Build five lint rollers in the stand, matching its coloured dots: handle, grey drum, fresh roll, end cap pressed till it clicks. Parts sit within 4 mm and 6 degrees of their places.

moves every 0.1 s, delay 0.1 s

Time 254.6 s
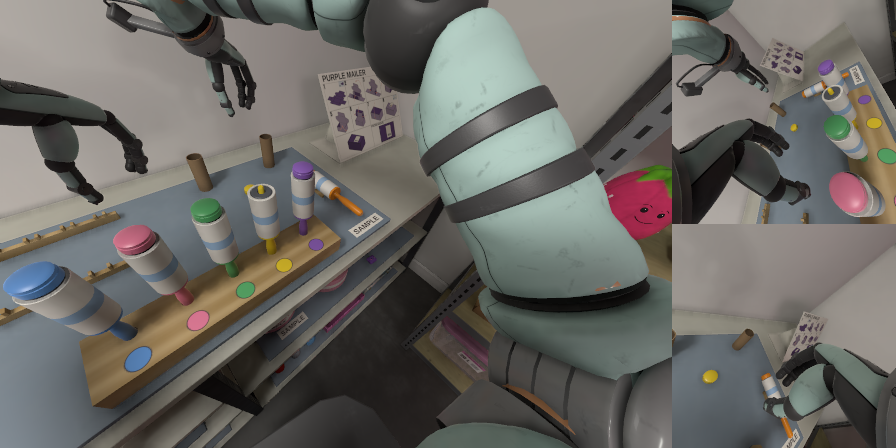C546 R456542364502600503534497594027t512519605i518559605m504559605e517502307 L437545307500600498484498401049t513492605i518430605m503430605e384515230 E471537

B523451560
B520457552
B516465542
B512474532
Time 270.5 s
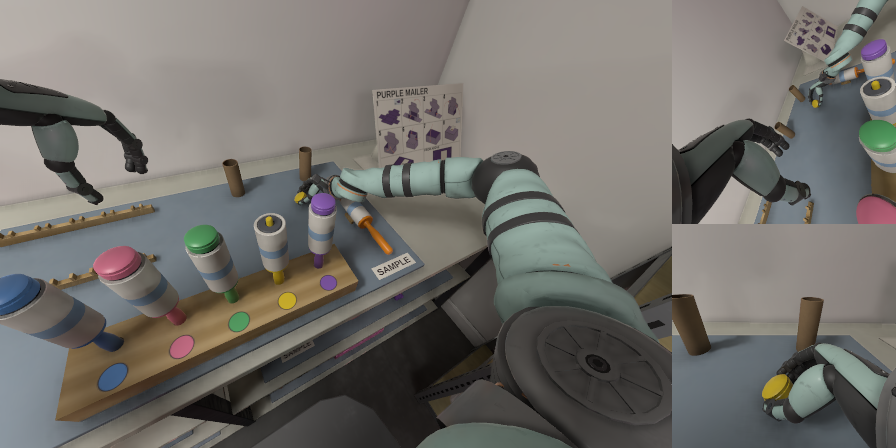C546 R484610381433574493492502600032t513518604i518563605m503562605e575548328 L437545307500600498484498401049t513492605i518430605m503430605e386515229 E471537

R500497498t500503500i500498500m500499500
Rt500499500i500501500m500501500
R500497499t500499500
R500492499t500498500i500502500m500502500
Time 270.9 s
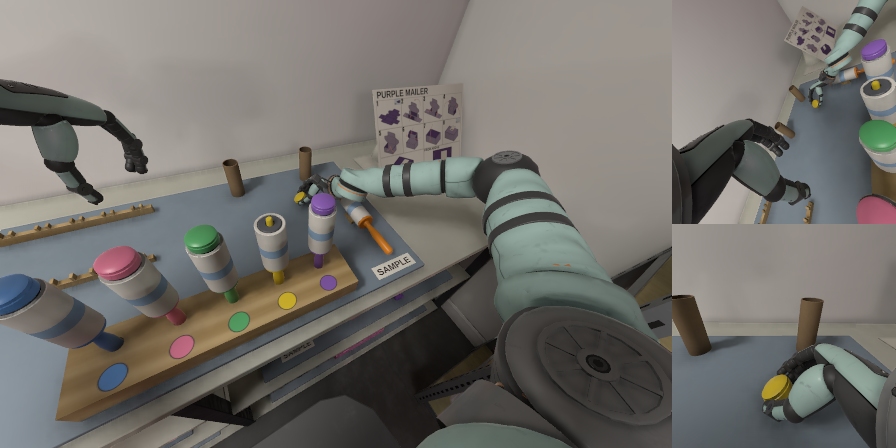C546 R484610381433574493492502600034t513516604i518564605m503563605e575547328 L437545307500600498484498401049t513492605i518430605m503430605e386515229 E471537

R500486499501500499500t500498500i500503500m500503500
R500486498501501497500t500494500i500506500m500506500
R500489499500501494500t500494500i500505500
R499491499500501488500
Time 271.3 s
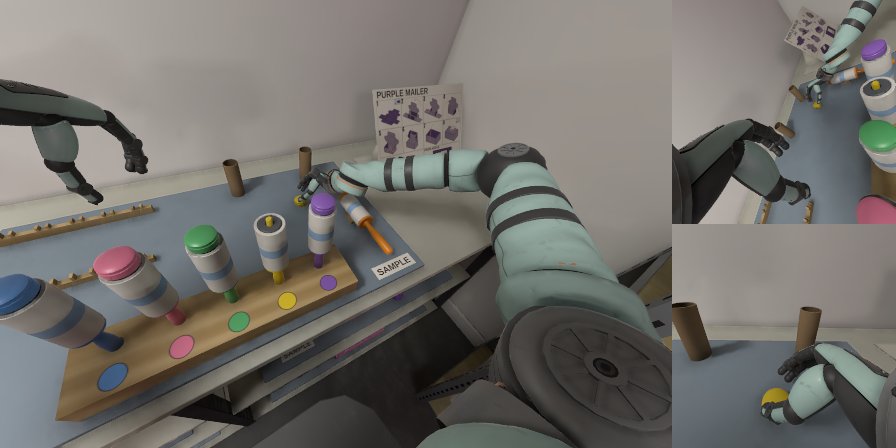C546 R484606381436576494493501600042t512513605i518568605m503568605e575544328 L437545307500600498484498401049t513492605i518430605m503430605e386515229 E471537

R498492499501502484500
R499492498501503482500
R499492498501503481500
R499492499501502481500
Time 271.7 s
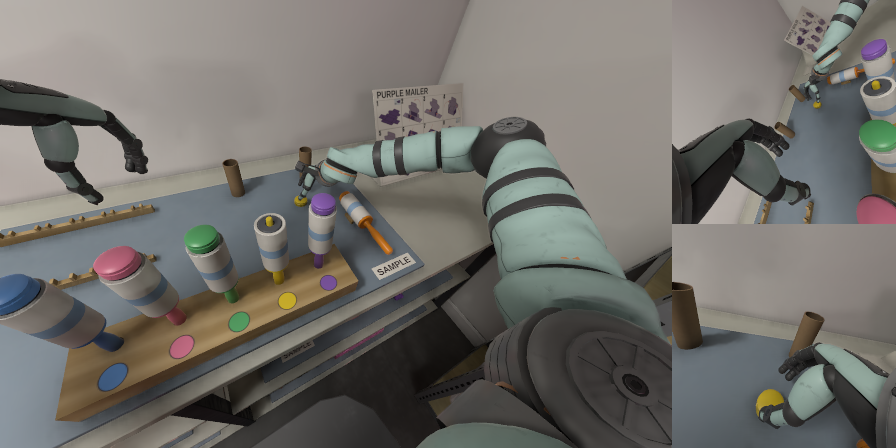C546 R484603381455589497496502600047t512510604i518570605m503570605e568535329 L437545307500600498484498401049t513492605i518430605m503430605e386515229 E471537

R499493499501502481500
R498493499501503481500
R498493499501503481500
R499495499501502484500
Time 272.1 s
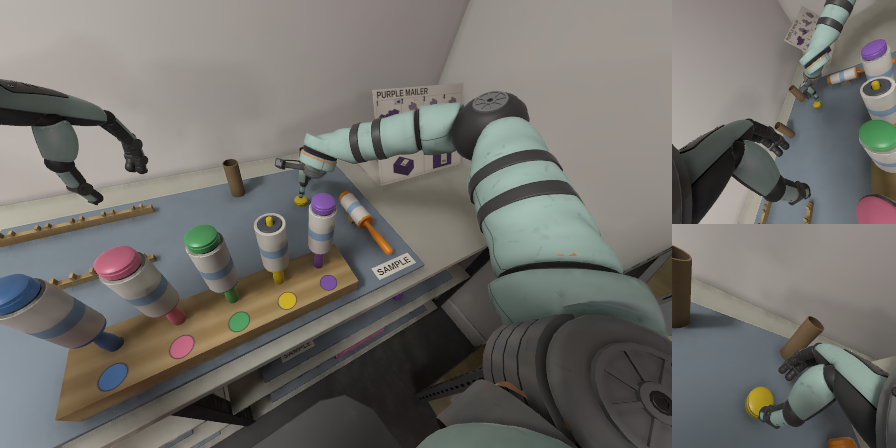C546 R484601381483598499500501600048t512510604i518570605m503570605e556528330 L437545307500600498484498401049t513492605i518430605m503430605e386515229 E471537

R499498499501502487500
R500503499501501492500
R500508499500500496500
R501506499
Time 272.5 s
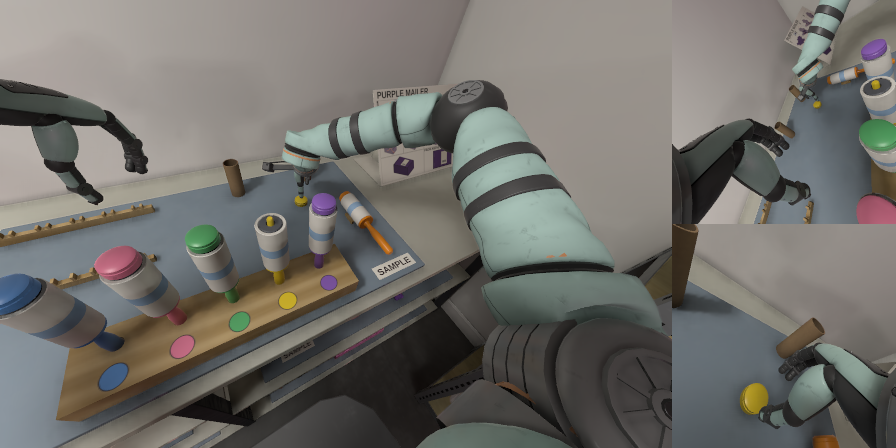C546 R485602381499600501502499600048t512510604i518570605m503570605e547525329 L437545307500600498484498401049t513492605i518430605m503430605e386515229 E471537

R500501499
hold
hold
hold
R498501497
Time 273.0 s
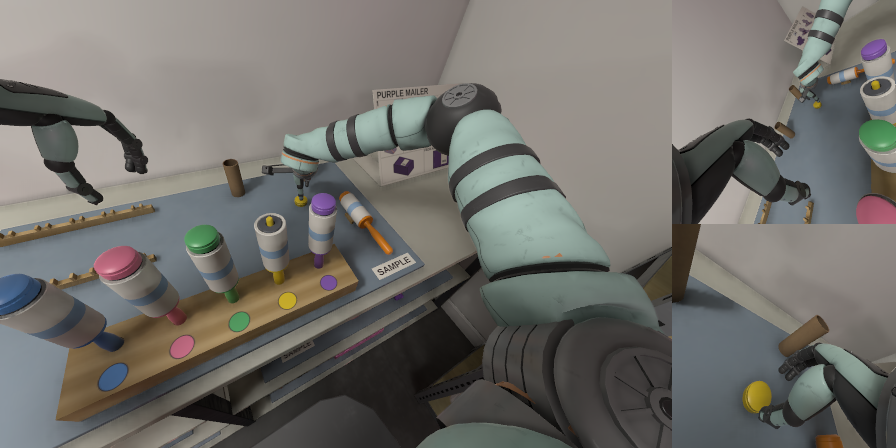C546 R485604381500600500502500600048t512510604i518570605m503570605e546526330 L437545307500600498484498401049t513492605i518430605m503430605e386515229 E471537

R496506496
R497510497
R499513499
R500513499
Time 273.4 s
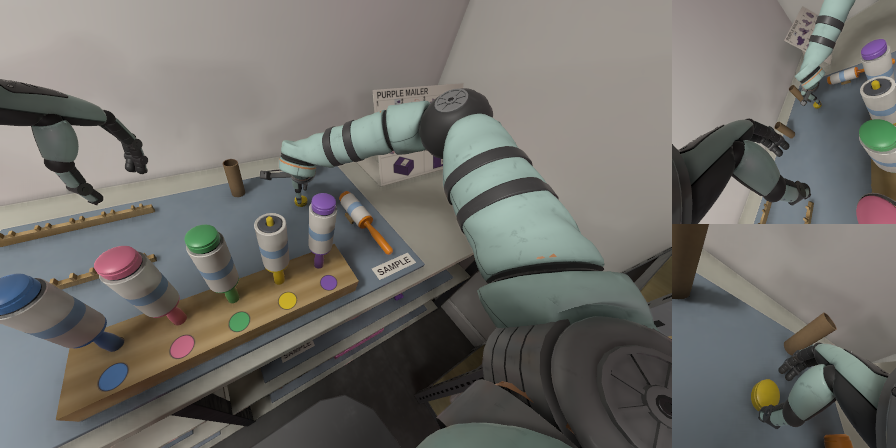C546 R483608381500600500502500600048t512510604i518570605m503570605e544528330 L437545307500600498484498401049t513492605i518430605m503430605e386515229 E471537

R500510498t500504500i500497500m500497500
R501505499t500510500i500492500m500492500
R501501499t500506500i500488500m500489500
Rt500505500i500495500m500495500
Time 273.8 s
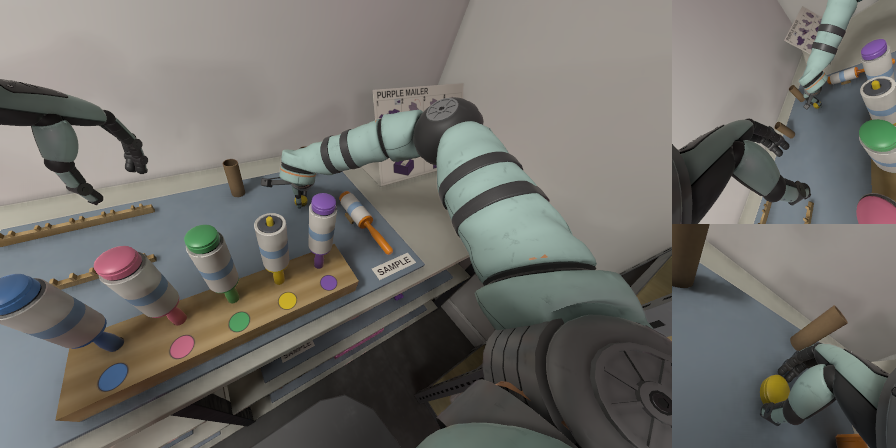C546 R483612381500600500502500600037t512515605i518565606m503565605e543531330 L437545307500600498484498401049t513492605i518430605m503430605e386515229 E471537

Rt500499500i500497500m501500500
Rt501505499m500500499
Rt501510498i499496499m500498499
R500497499t501512498i499494499m500497500 L499499499
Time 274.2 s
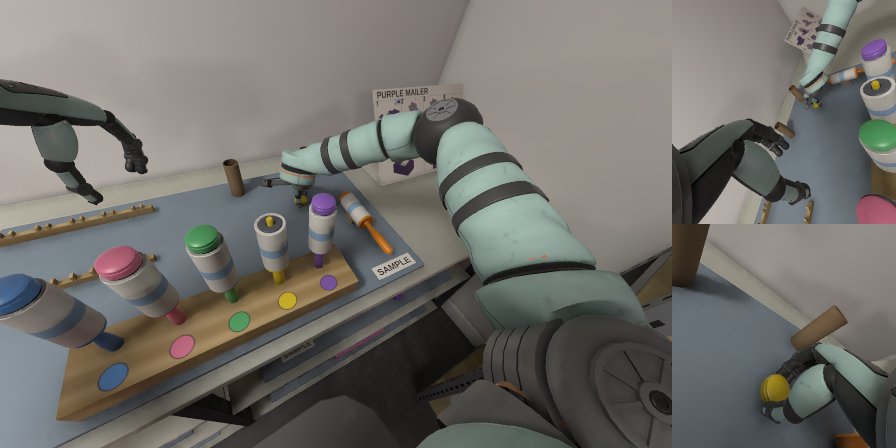C546 R483612381500600500502500600034t513516604i518561606m504563605e543531330 L437545307500600498484498401049t513492605i518430605m503430605e386515229 E471537

R500491499m500497499 L493498501500498500500
R501482499t501511498i500492498m500495499 L483497503500496500500
R501469499 L470496505500492500500
R500458498 L459495508500489500500
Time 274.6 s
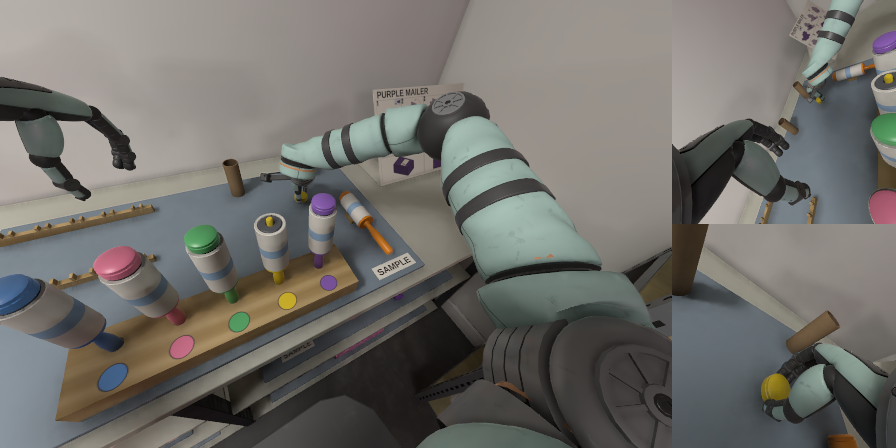C546 R483607381500600500502500600032t513517604i518561605m503562605e544529330 L432544308500600498488498401049t513492605i518430605m503430605e385515228 E471537

R500451497 L453495509500489500500
R500448493 L455495508500489501500
R500451484 L465496506501491501500
R499456474 L479497504501494501500
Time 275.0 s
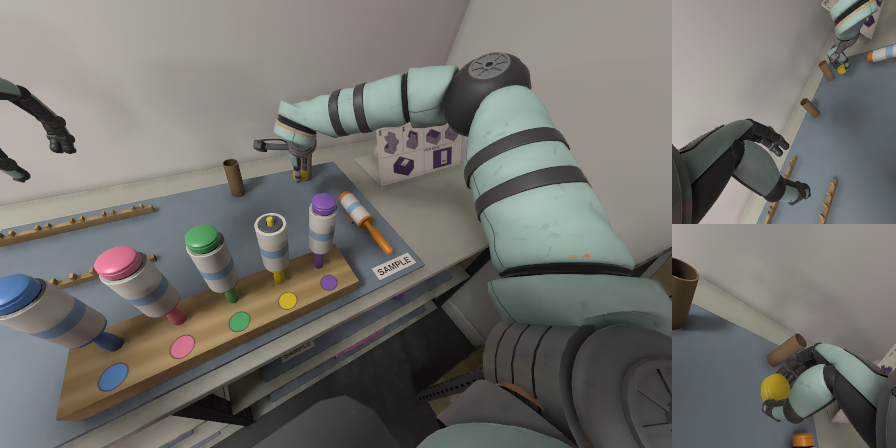C546 R483586379500600500502500600032t513517604i518561605m503562605e548518327 L412543312501600498505498400049t513492605i518430605m503430605e383517225 E471537

R499461465 L491497501
R499467458 L498498500
R499472454
R498475453
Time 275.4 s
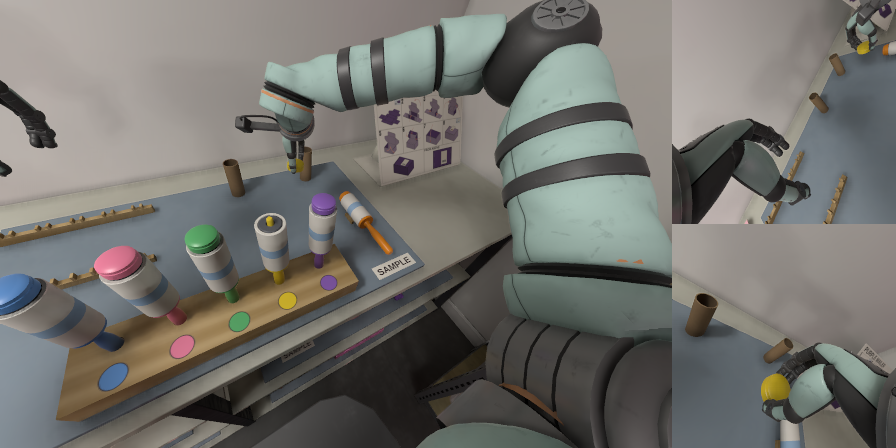C546 R482570363500600501502499600032t513517604i518561605m503562605e552506322 L408542314500600498509498400049t513492605i518430605m503430605e383517224 E471537

R498477452
R498479451
R498479451
R498479451e494480484
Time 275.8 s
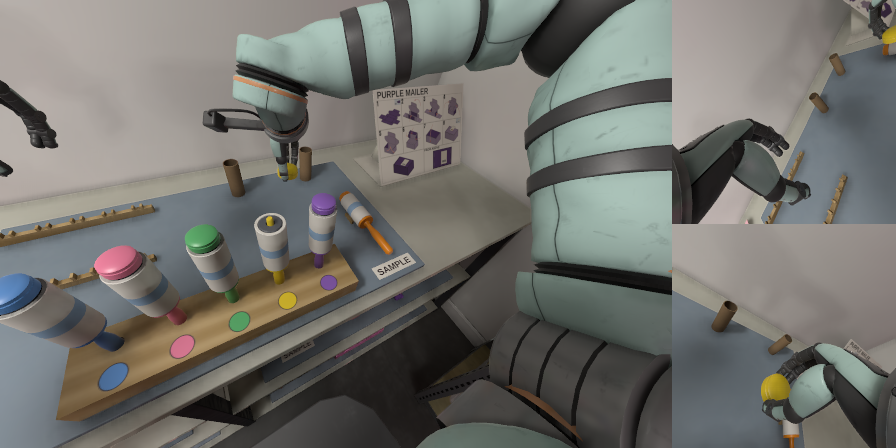C546 R481560342500600501502499600032t513517604i518561605m503562605e554497316 L408543314500600498509498400049t513492605i518430605m503430605e383517224 E471537

R498480450
R498481450t500511498
R498483453
R498486457 L501498499
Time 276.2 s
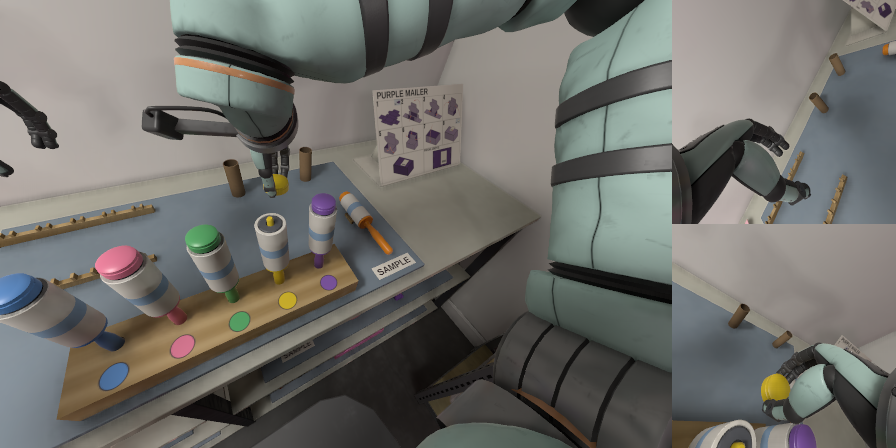C546 R480552321500600501502499600032t513517604i518561605m503562605e552488308 L408543314500600498509498400049t513492605i518430605m503430605e383517225 E471537

R499494468
R500500481
R500501491
R500500497
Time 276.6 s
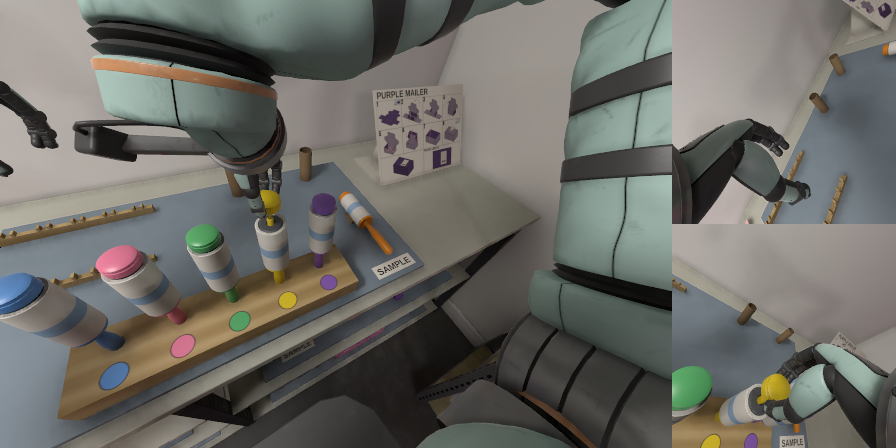C546 R480550309500600501502499600032t512517604i518561605m503562605e549484304 L408543314500600498509498400049t513492605i518430605m503430605e383517225 E471537

hold
hold
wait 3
R502499500
hold
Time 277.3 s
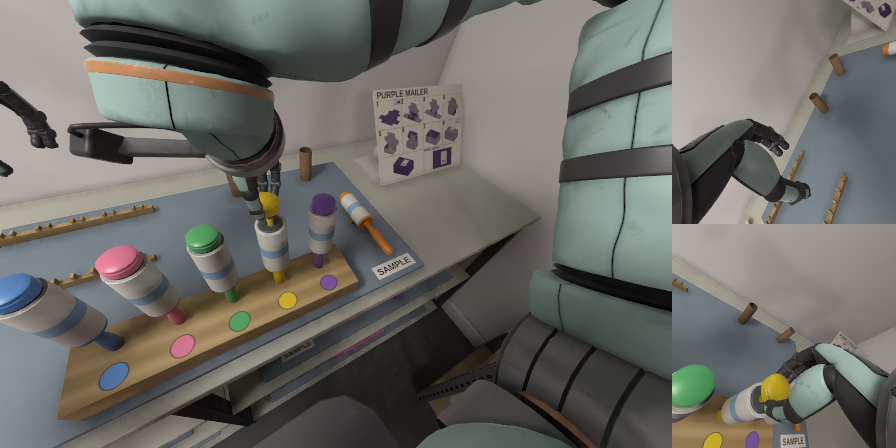C546 R480551309500600500502500600032t512517604i518561605m503562605e548484304 L408543314500600498509498400049t513492605i518430605m503430605e383517224 E471537

hold
hold
R502505498500501498500
R502511498500501496500
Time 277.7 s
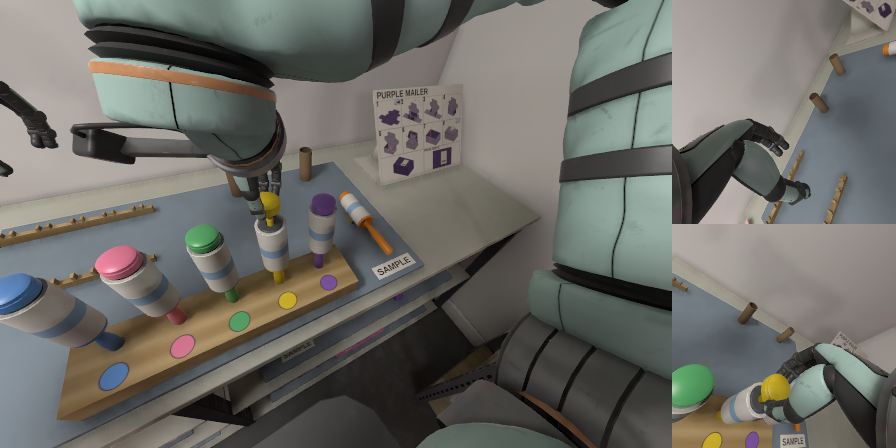C546 R480551309501600500503500600032t512517604i518561605m503562605e548484304 L408543314500600498509498400049t513492605i518430605m503430605e383517224 E471537

R502511498
R501509499
R501507499
R502505499
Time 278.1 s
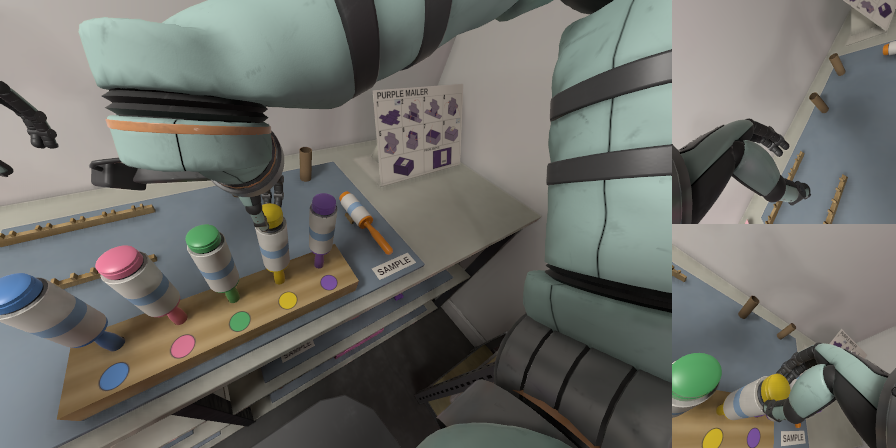C546 R480556308504600500503500600032t512517604i518561605m503562605e545485305 L408543314500600498509498400049t513492605i518430605m503430605e383517224 E471537

R502502499
hold
hold
R501500499t502521495i499487497m500492498
R501502499t504534487i499478493m501488496
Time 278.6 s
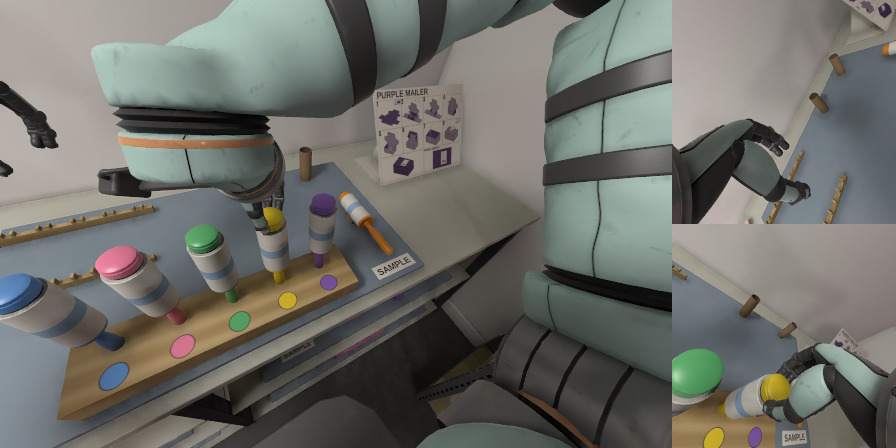C546 R481557308504600500503500600031t512517604i518561605m503562605e545486306 L408543314500600498509498400049t513492605i518430605m503430605e383517224 E471537

R501504499t505540482i499473490m501485495
R501508500
R502511500t505538483
R502512500t506534485i493477492m500488496
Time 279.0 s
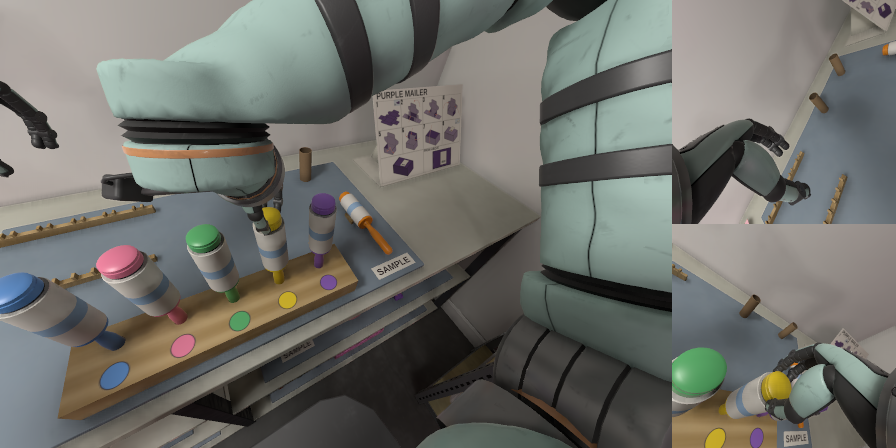C546 R480559309503600501503499600027t510520604i525559605m504560604e544487307 L408543314500600499509499400049t513492605i518430605m503430605e383518225 E471537

R502512501t506530489i492481494m500489497
Rt506524492i492484496m500491498
R503506501499501499500t507521494i495486496m500492498
R503501501t507519495i496487497m500493499
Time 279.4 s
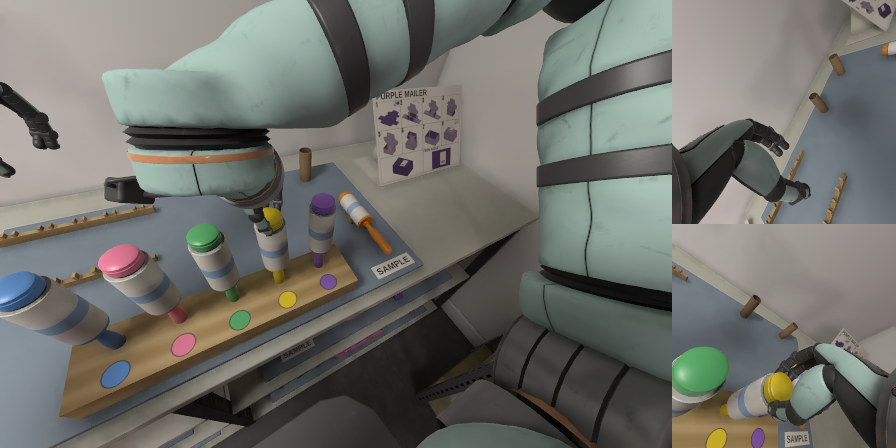C546 R480559309503600501503499600028t507519603i520560605m503561605e543487307 L408543314500600499509499400049t513492605i518430605m503430605e383518226 E471537

R502496501t507518496
R502492499t507520495i498486497
R502493498t505523494i498484496m501492498
R502495498t503523493
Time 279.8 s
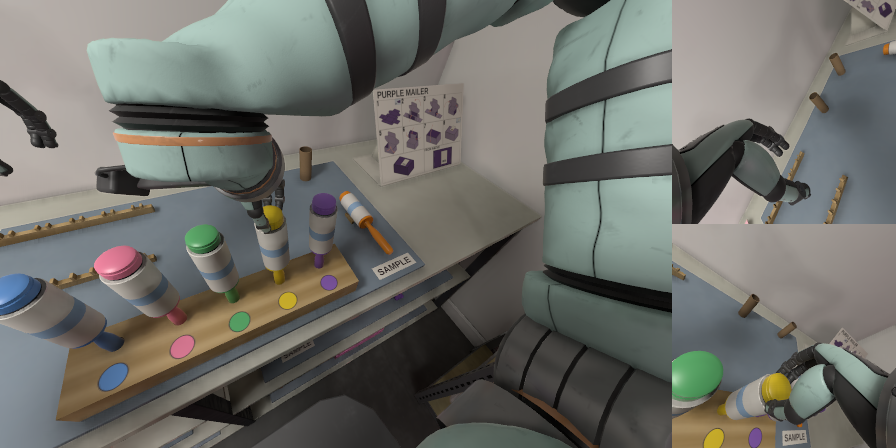C546 R481557308504600500504500600029t511518604i519561605m503561605e545486305 L408543314500600498509498400049t513492605i518430605m503430605e383517224 E471537

Rt502523493
hold
Rt502522494m501492497
hold
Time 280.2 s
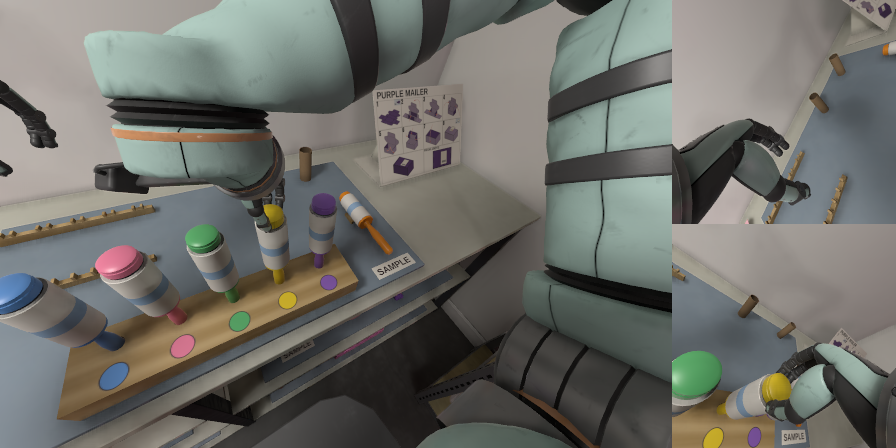C546 R481557308504600500504499600029t509519604i519561605m503561606e545486305 L408542314500600498509498400049t513492605i518430605m503430605e383517224 E471537

R501499499
R501501499t502521494i499485496
R501504499t501516496i499489497m501495498
Rt501506499i499496499m500498499
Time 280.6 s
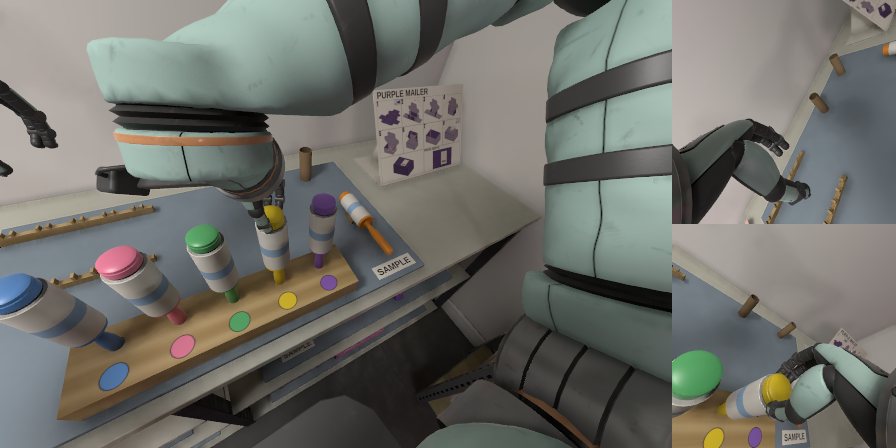C546 R481557308504600500504500600029t508518604i519560605m503561605e545486305 L408542314500600498509498400049t513492605i518430605m503430605e383517224 E471537

R501499499t501499500i499501500m500501500
Rt501499500i499501500m500501500
R501497499t501498500i500502500m500502500
R501491499t500498500i500502500m500502500
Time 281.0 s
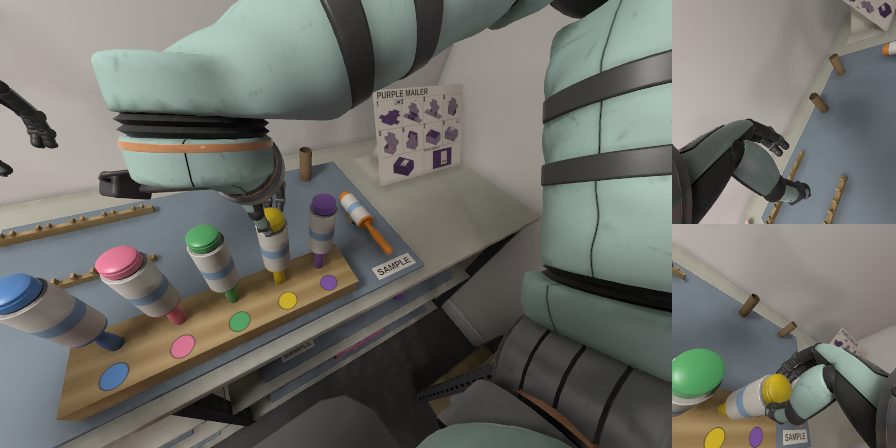C546 R481558308504600500504500600033t508516604i519562605m502562605e544486306 L408543314500600498509498400049t513492605i518430605m503430605e383517224 E471537

R501483500t500497500i500503500m500503500
R501475500t502492500i500508500m501508500
R501470499t503488500i499513500m501512500
R500469499t503485500i499515500m501515500
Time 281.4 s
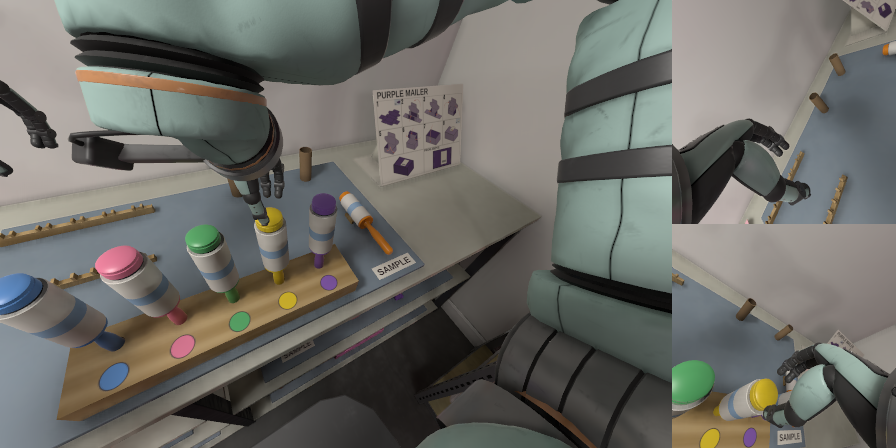C546 R480550308504600500504500600044t509511604i519568605m503568606e547484303 L408543314500600498509498400049t513492605i518430605m503430605e383517224 E471537

R501470499t502489500m500510500
R501476499e504499498
R501485499e502502503
R501493500t501499500e500502502
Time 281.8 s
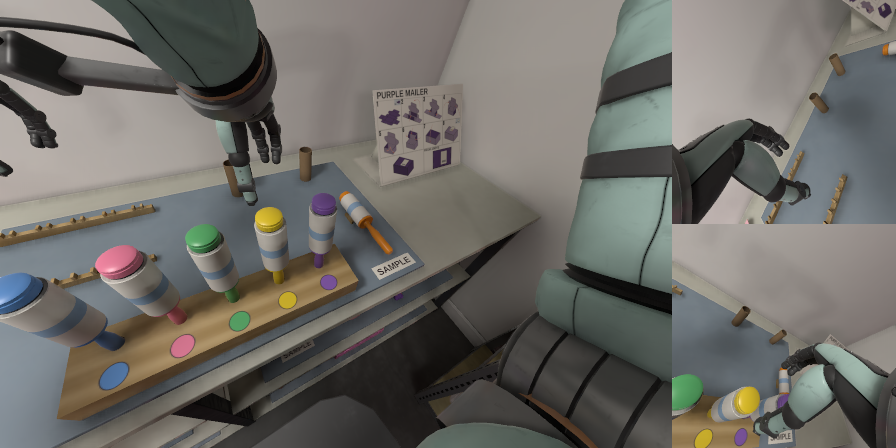C546 R480538308504600500504500600069t512498604i518580605m503580606e550481300 L408542314500600498509498400049t513492605i518430605m503430605e383517225 E471537

R501497500
hold
hold
hold
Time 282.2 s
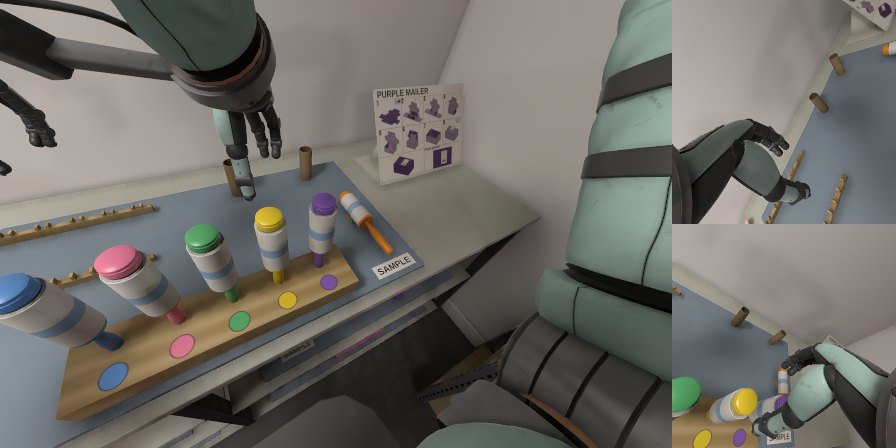C546 R480537308504600500504500600070t513498604i518580605m503580606e550481300 L408542314500600498509498400049t513492605i518430605m503430605e383517224 E471537

hold
hold
hold
hold
